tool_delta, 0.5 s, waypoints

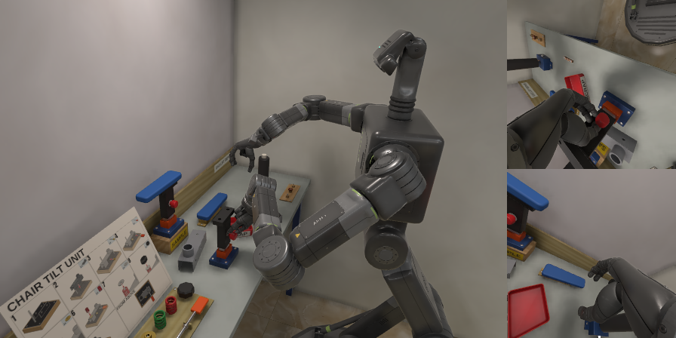R -28 574 1236, -9 99 6, -83 -11 55, 60, tips 15 9 125, 24 84 125, 6 84 126, -10 40 66, -21 39 60. L -47 698 985, -71 70 -10, -39 -50 -77, 11, tips 14 -35 123, 24 -63 125, 6 -58 123, -10 -41 62, -22 -40 57. Base. Camera 1604, 1 43 90, 100 -3 0

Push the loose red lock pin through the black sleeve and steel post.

R500500500500500500501t500500500i500500500m500500500r500500500l500500500 L500500501500500500541t501522501i500483500m500478502r500501502l500500503 B500500500
